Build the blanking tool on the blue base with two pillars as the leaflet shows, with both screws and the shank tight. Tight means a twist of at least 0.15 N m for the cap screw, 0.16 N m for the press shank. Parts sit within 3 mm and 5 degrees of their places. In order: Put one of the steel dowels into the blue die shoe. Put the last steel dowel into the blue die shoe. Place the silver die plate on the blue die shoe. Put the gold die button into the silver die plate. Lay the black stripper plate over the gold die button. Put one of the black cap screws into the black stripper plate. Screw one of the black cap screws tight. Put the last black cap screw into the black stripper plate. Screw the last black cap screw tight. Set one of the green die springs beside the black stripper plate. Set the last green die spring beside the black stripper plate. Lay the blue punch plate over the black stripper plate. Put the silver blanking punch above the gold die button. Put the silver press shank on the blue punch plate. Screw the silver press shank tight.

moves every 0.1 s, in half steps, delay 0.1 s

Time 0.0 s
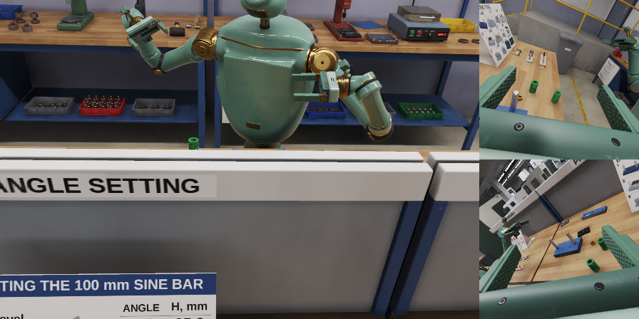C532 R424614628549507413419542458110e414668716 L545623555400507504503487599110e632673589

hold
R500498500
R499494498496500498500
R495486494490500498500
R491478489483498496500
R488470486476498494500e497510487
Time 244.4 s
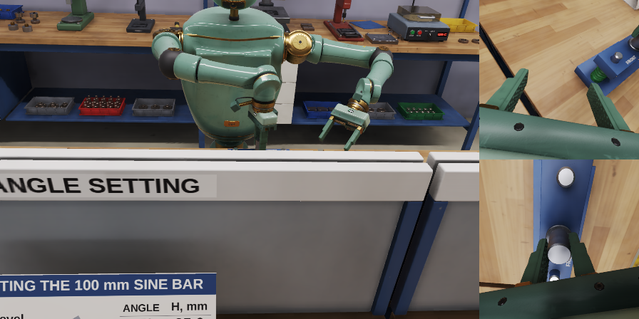C532 R522669538500600501483499599028e454610562 L579663538447559439425500566080e635626638

R498500501497614500500
R497500500497614500500
R497500500498614501500
R497500500498614501500
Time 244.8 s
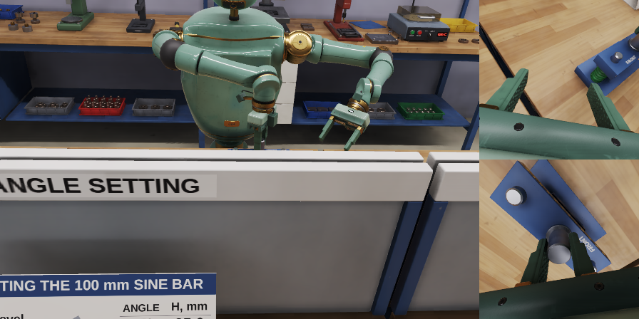C532 R522669538501600502563498577027e455603563 L579663538447559439425500566080e635626638

R496500501496614501500
R496500501496612501500
R494500500498612501500e509480508
R496500498498612501500e504496502
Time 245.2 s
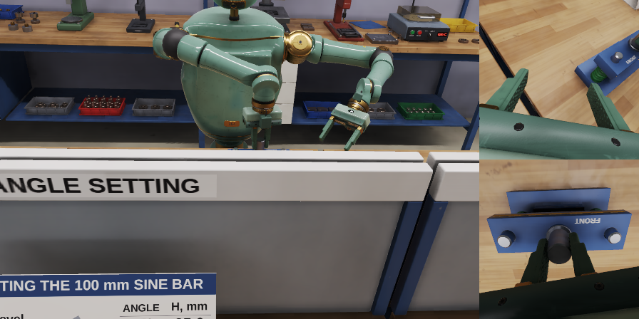C532 R522669538501600501600499503027e457597565 L579663538447559439425500566080e635626638

R494500500497612503500e502502499
R494500500497602503500
R494500500497558503500
hold
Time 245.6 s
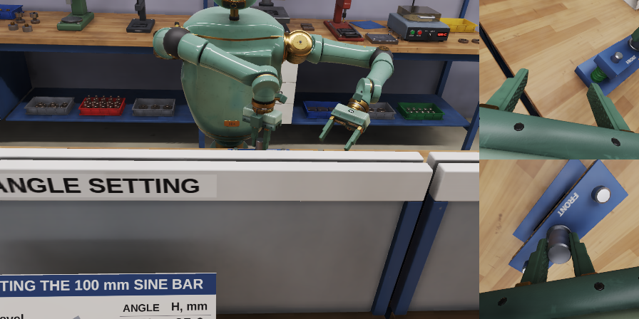C532 R522669538501600501580500440028e457596566 L579663538446559439425500566080e635626638

hold
R494500500498542501500
R494500500498586501500
R494500500498602501500
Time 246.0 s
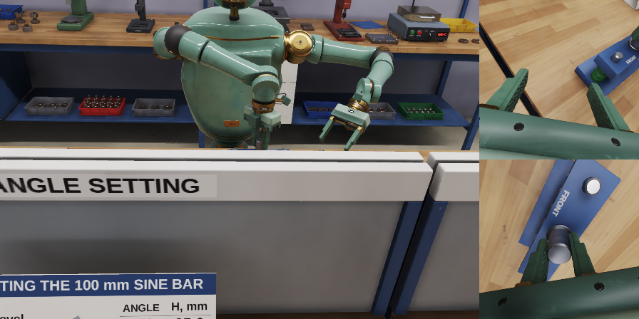C532 R522669538501600501557500418027e458593567 L579663538446559439425500566080e635626638

R493500501498598501500
R493500501497562503500
hold
hold
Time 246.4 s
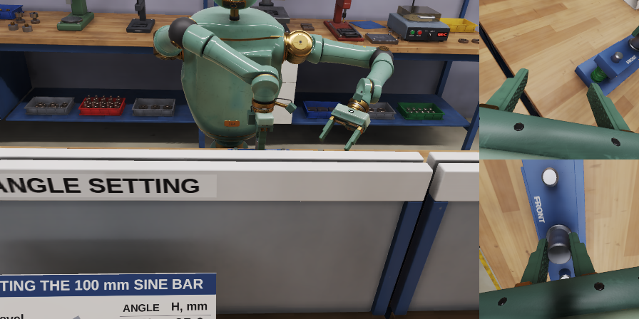C532 R523669538501600501513501401027e461590569 L579663538446559439425500566080e635626638

hold
R498498501500500500500
hold
hold
hold
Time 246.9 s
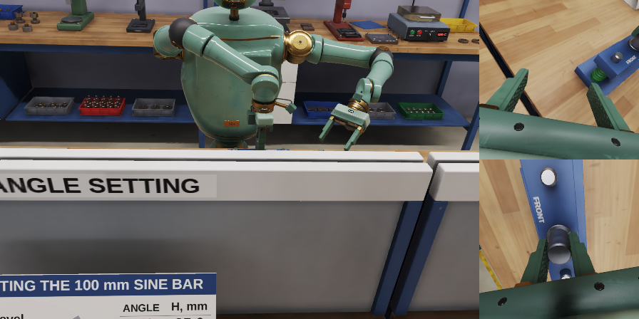C532 R523669538501600501512501401027e461590569 L579663538446559439425500566080e635626638

R498498501500500500500
hold
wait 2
R498498501500498500510
hold
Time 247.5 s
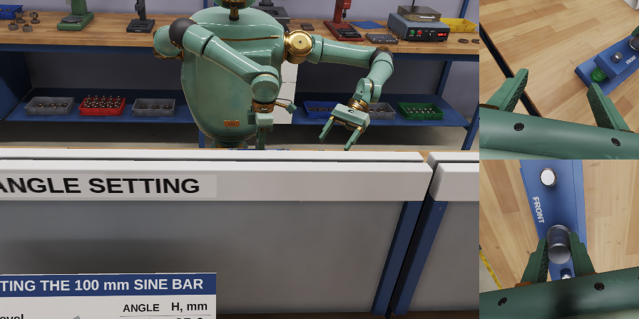C532 R522669538501600501512501401036e461590569 L579663538447559439425500566080e635626638

hold
hold
R500500500498488501500
R497500500498444501500
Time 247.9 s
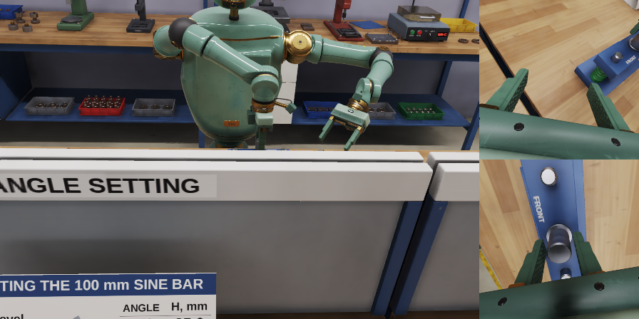C532 R522669538501600501516501401037e461590569 L579663538447559439425500566080e635626638

R496502501501400502500
R497502500501382502500
R500502500501382502500
R501500502501380502500e490530488
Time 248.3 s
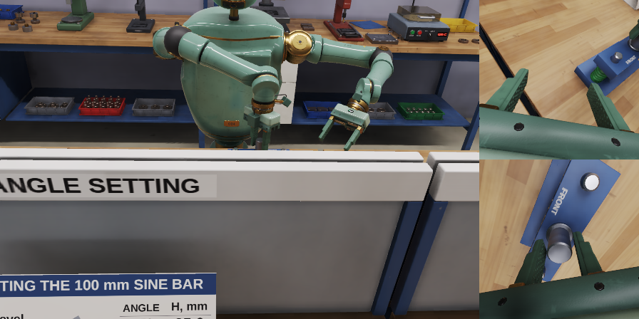C532 R522669538500600501575500434037e458596566 L579663538447559439425500566080e635626638

R500500500500380500500
R500498500500380500500
R501500502501380502500
R501500502501382502500
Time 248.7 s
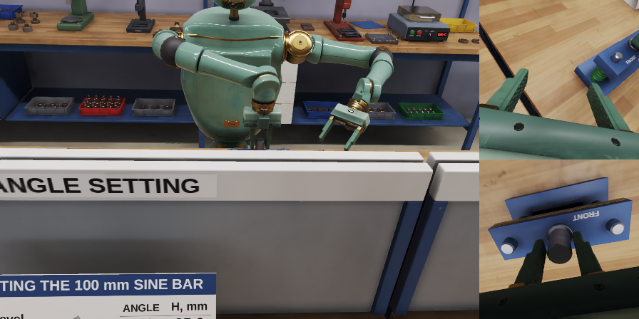C532 R522669538500600500595500530037e454605563 L579663538447559439425500566080e635626638

R501500502501384502500
R498500501501380502500
R498500501501380502500
R501500502501380502500
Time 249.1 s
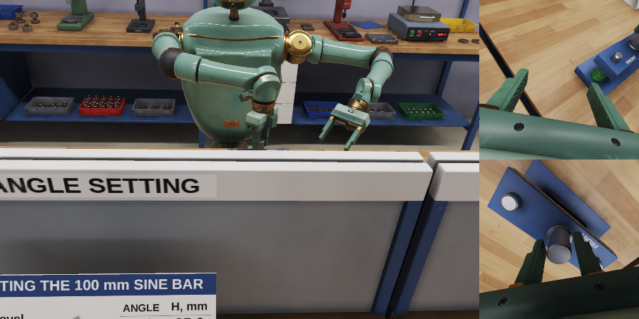C532 R522669538500600501538499593037e453613561 L579663538447559439425500566080e635626638

R501500502501380502500
R501498502500380500500
R500498500500380500500
R500500503501382502500
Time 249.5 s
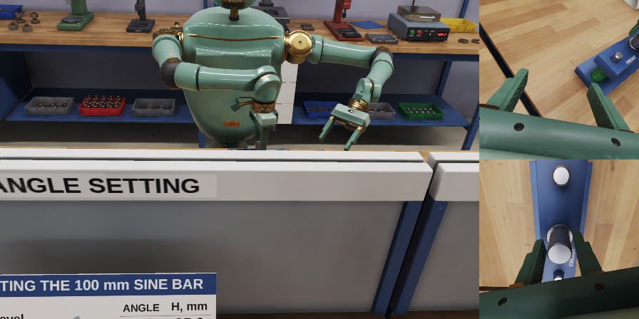C532 R522669538500600501450499586037e454621561 L579663538447559439425500566080e635626638

R501500502498382501500
R501498502498380501500
R500498500500382503500
R500500500501384502500
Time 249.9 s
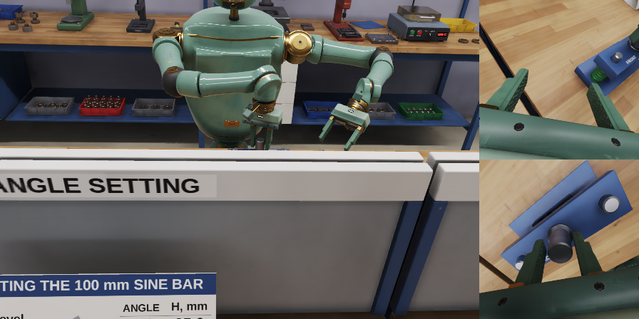C532 R522669538500600500401500515037e455627562 L579663538447559439425500566080e635626638

R500500500501382502500
R498500501500380500500
R500498503500382500500
R500498503501382502500e505510503
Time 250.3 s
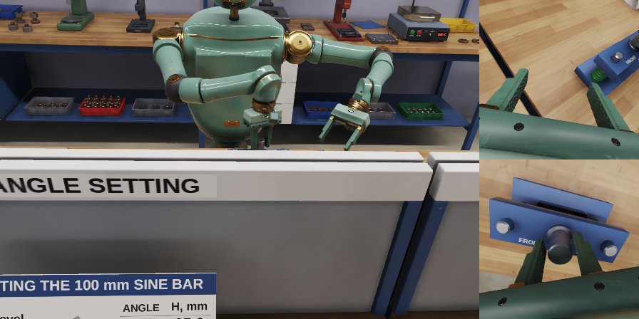C532 R522669538500600501426501432037e457634563 L579663538447559439425500566080e635626638

R500500500500382503500e503502503
R500500500498380501500e501502502
R501498502500380500500
R500498500501380502500
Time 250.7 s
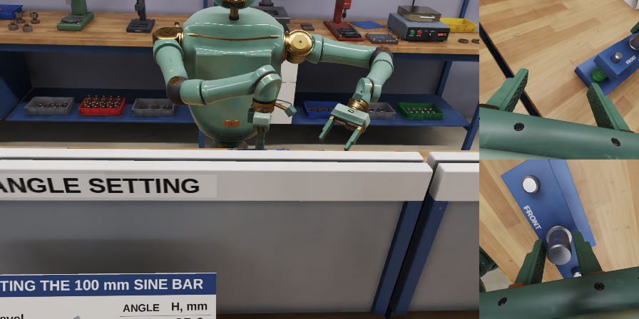C532 R522669538500600500507500400037e458635564 L579663538447559439425500566080e635626638

R500500500501392502500
R498500501501438502500
R500498503500478500500
hold
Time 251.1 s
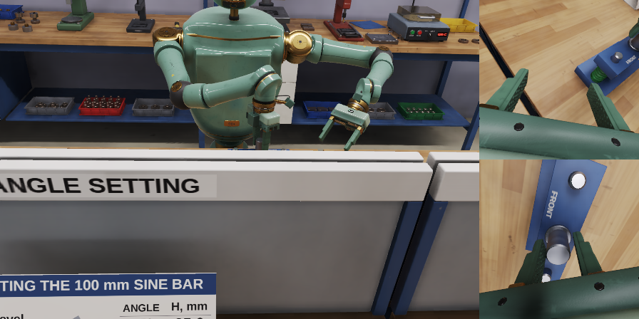C532 R522669538500600501555500417037e460639565 L579663538447559439425500566080e635626638

R500500500
hold
R498500501
R497500503
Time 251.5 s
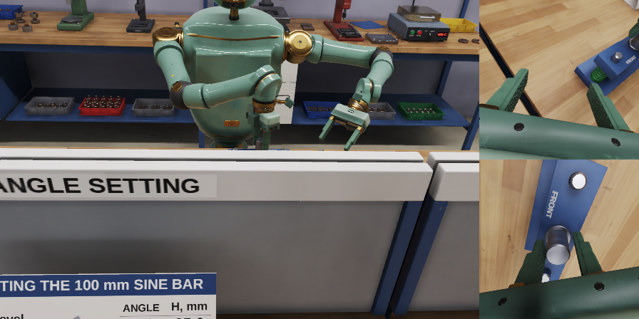C532 R522669538500600501555500416037e460639565 L579663538447559439425500566080e635626638

R496500501500500500463
hold
hold
hold
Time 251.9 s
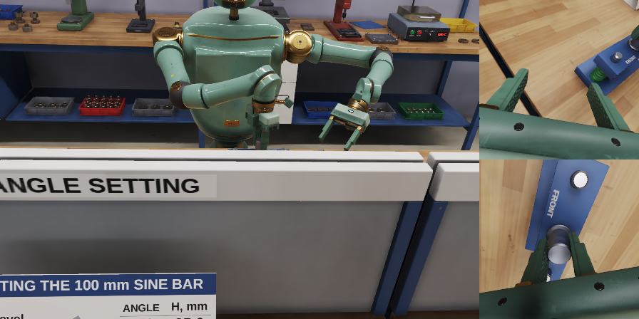C532 R522669538500600501555500416027e459639565 L579663538447559439425500566080e635626638

R500500500500512500500
R498500501500554500500
R498500501499598498500
R498500501499618498500
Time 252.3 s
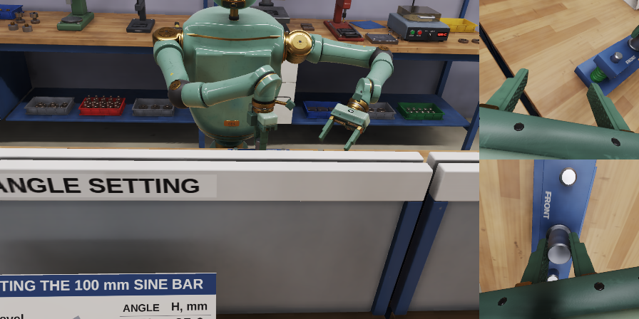C532 R522669538500600501520501402027e458635564 L579663538447559439425500566080e635626638

R498500501499620498500
R498502501499620498500e488474492
R498502501499620498500
R498502501497620500500
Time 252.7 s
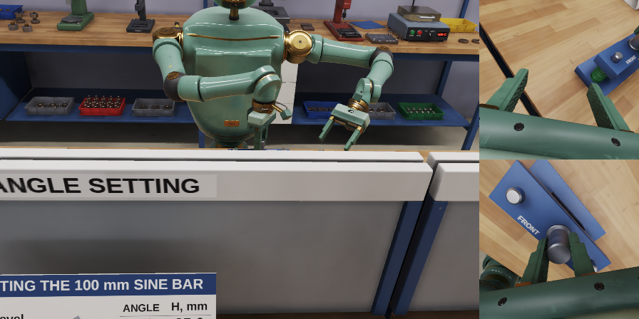C532 R522669538500600501435501424027e455629562 L579663538447559439425500566080e635626638

R497502500497618500500
R497502500497620500500
R497502500497620500500
R497502500497620500500
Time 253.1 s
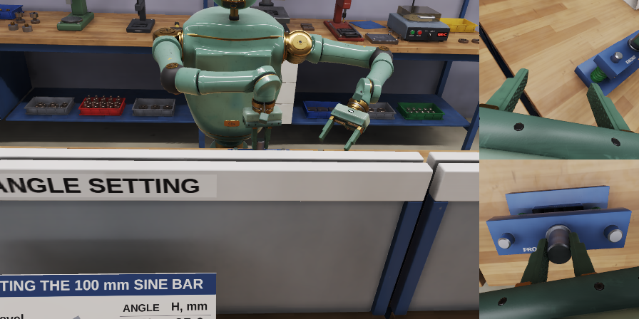C532 R522669538501600501400501503027e454621561 L579663538447559439425500566080e635626638

R497502500497618500500
R497502500497618500500
R496502501498620501500
R496502501498620501500
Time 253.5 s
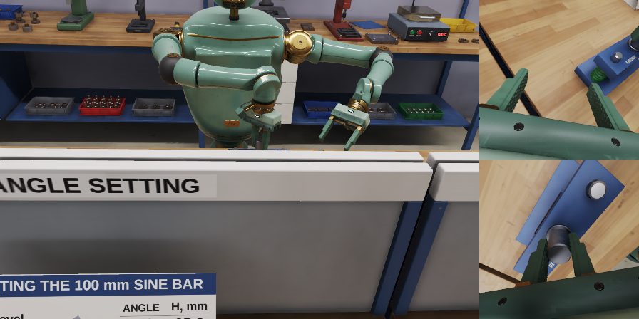C532 R522669538501600501440499580027e453614561 L579663538447559439425500566080e635626638

R496502501497618500500
R496502501497620500500
R497502500498618501500
R497502500498620501500
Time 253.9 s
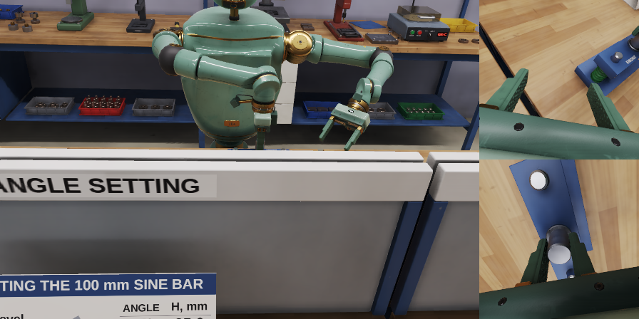C532 R522669538501600502524498597027e454607562 L579663538447559439425500566080e635626638

R494502500496620501500
R494502500497618503500
R494502500498618501500e514458514
R494502500497620503500e513468512
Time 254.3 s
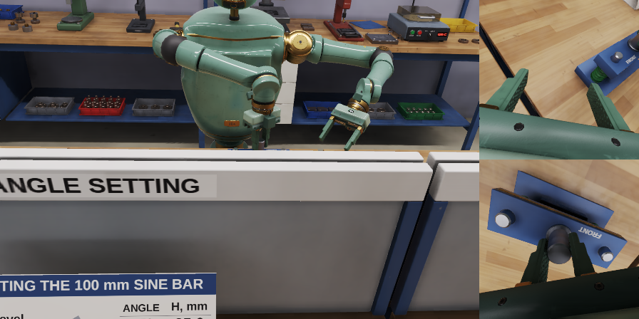C532 R522669538501600502591498542027e456599564 L579663538447559439425500566080e635626638

R494502500497620503500e504484507
R494502500497620503500e503494503
R493502498497622503500e503494503
R493502498497620503500
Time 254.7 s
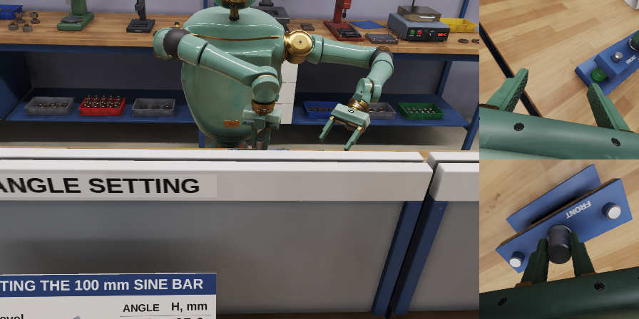C532 R522669538501600501589500454027e457597565 L579663538446559439425500566080e635626638

R493502498497620503500
R492502499497618503500
R492502499497608503500
R492500499497564503500
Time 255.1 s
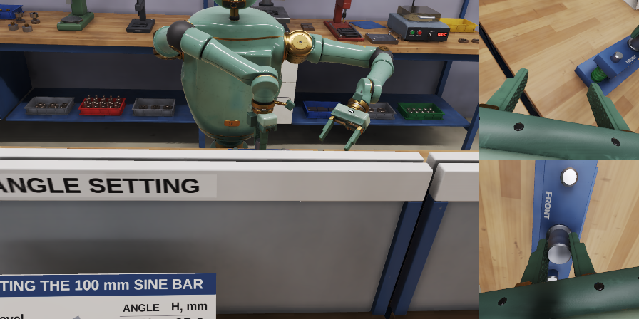C532 R522669538501600501523501403027e460591569 L579663538446559439425500566080e635626638

R492500499498522504500
hold
hold
R498498501500500500500
hold
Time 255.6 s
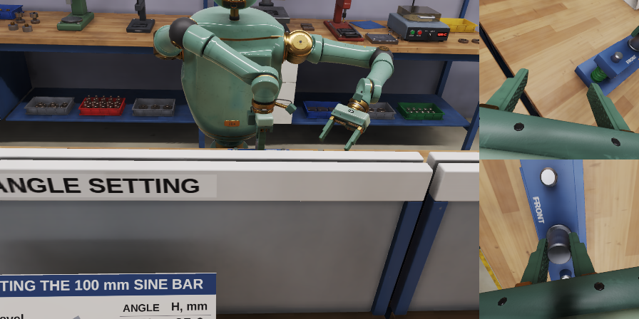C532 R522669538501600501513501401027e461590569 L579663538446559439425500566080e635626638

hold
hold
R498498501500500500500
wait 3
R498498501500500500510
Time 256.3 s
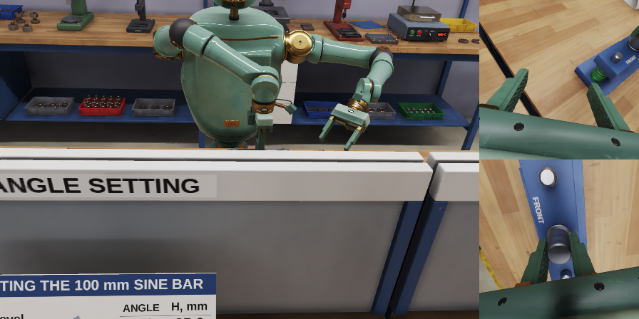C532 R522669538501600501512501401027e461590569 L579663538447559439425500566080e635626638

hold
R500500503500498500500
R498502501498464501500
R497502500500420503500
